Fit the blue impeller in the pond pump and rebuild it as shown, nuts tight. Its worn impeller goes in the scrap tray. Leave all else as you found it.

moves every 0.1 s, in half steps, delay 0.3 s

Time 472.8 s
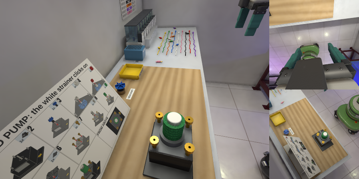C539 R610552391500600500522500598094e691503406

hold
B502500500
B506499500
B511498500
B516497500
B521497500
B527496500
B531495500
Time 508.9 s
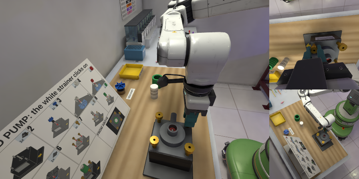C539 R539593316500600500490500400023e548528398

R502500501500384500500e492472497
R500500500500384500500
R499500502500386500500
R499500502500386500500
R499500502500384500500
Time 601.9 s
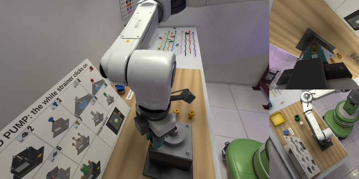C539 R510593300500600500448500586023e532513377

hold
hold
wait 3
R500500500500508500500
R500498500500546500500e501510498
R500498500500588500500
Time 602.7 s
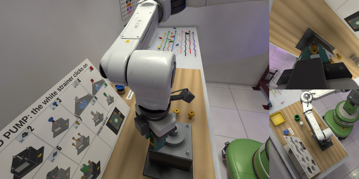C539 R510593300500600500448500585033e532513377

R500500500500610500500
R500500500500614500500
R500498500500614500500
R502498501500616500500
R502500501500616500500e503516503
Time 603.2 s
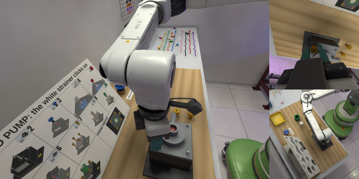C539 R510593300500600500509500600033e533515377

R500500500500614500500
R500500500500614500500
R501498498500616500500
R501500498500616500500
R500500500500614500500e504518501
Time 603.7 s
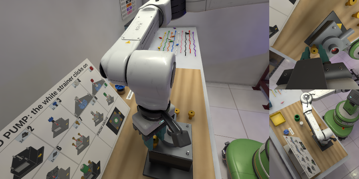C539 R510593300500600500585500552033e533518378

R499500502502614501500
R500500500500614500500
R500498500500614500500
R502498501500616500500
R500500500502616501500e504522499
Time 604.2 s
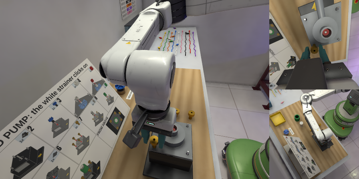C539 R510593300500600500588500452033e534522378

R500500500502614501500
R500500500500614500500
R502500501500614500500
R500500500500616500500
R501498498500616500500
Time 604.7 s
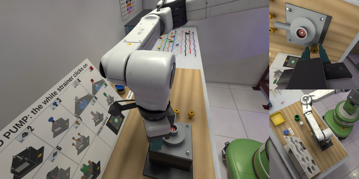C539 R510593300500600500493500400033e535527378

R500498500502614501500e507528498
R500500500502606501500
R500500500500568500500
R502500501500526500500
hold
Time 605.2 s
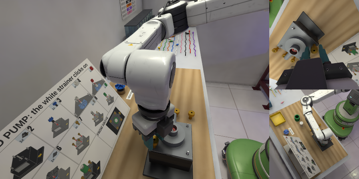C539 R510593300500600500410500455033e537534378

R501500498500500500478
hold
R500498500
hold
hold
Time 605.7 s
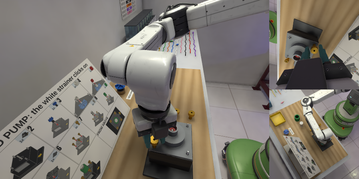C539 R510593300500600500403500475033e537534378

hold
R500500500500492500500
R500500500500454500500
R500500500500412500500
R500500500500390500500
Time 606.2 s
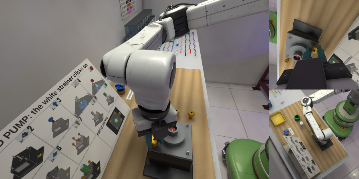C539 R510593300500600500403500475025e537534378

R500500500500386500500
R500500500500386500500
R500500500500384500500
R500500500500384500500
R500500500500386500500
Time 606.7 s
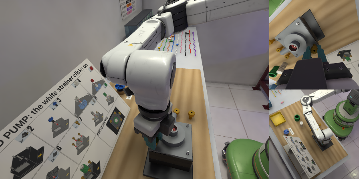C539 R510593300500600500454500411025e535528378

R500500500500386500500e497488501
R500500500500384500500
R500500500500384500500
R500500500500386500500
R500500500500386500500
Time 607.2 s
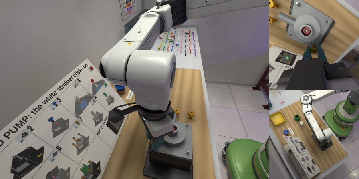C539 R510593300500600500544500410025e534524378

R500500500500384500500
R500500500500384500500
R500500500500386500500e499496497
R500500500500386500500
R500500500501384498500
